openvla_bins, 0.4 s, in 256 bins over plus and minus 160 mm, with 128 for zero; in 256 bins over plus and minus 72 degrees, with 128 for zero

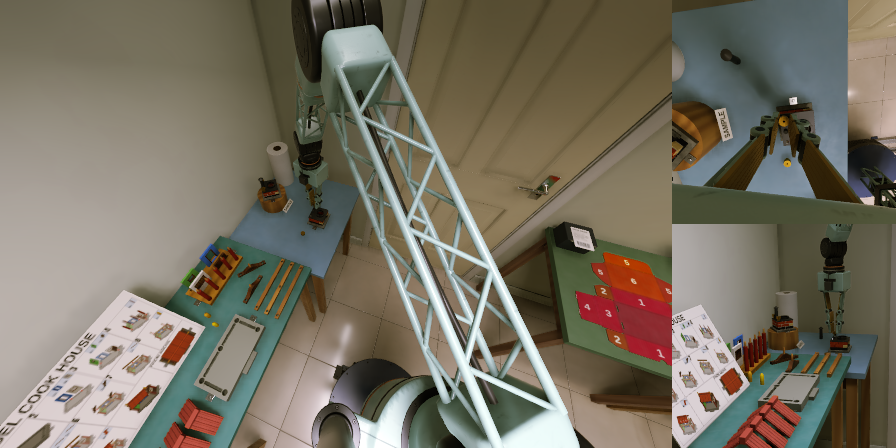R -100 -103 1110, 0 57 82, 81 48 -34, 19. Camera 944, 0 -57 -82

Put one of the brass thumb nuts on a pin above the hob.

128 129 130 128 128 128 15
